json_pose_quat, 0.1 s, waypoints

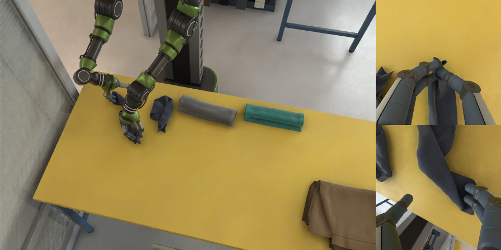R 462 -145 839, -13 35 -93, 32 -87 -37, 95, tips 0 -57 146, 12 56 147, -12 55 147. L 675 -9 852, 37 24 -90, 53 -85 0, 0, tips 0 6 145, 12 -7 147, -12 -6 147. Base. Camera 1323 444 2328, -45 -14 -88, -24 97 -3
{"right": {"position": [0.462, -0.145, 0.839], "rotation": [0.186, -0.967, -0.173, 0.033], "gripper": 0.095, "thumb": [0.000, -0.057, 0.146], "index": [0.012, 0.056, 0.147], "middle": [-0.012, 0.055, 0.147]}, "left": {"position": [0.675, -0.009, 0.852], "rotation": [0.064, -0.936, -0.269, -0.217], "gripper": 0.000, "thumb": [0.000, 0.006, 0.145], "index": [0.012, -0.007, 0.147], "middle": [-0.012, -0.006, 0.147]}, "base": [0.000, 0.000, 0.000]}

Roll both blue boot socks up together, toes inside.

{"right": {"position": [0.462, -0.145, 0.838], "rotation": [0.190, -0.970, -0.151, 0.027], "gripper": 0.096, "thumb": [0.000, -0.056, 0.146], "middle": [-0.012, 0.056, 0.147]}, "left": {"position": [0.674, -0.009, 0.851], "rotation": [0.066, -0.936, -0.266, -0.219], "thumb": [0.000, -0.011, 0.137], "index": [0.012, 0.007, 0.141], "middle": [-0.012, 0.007, 0.141]}}
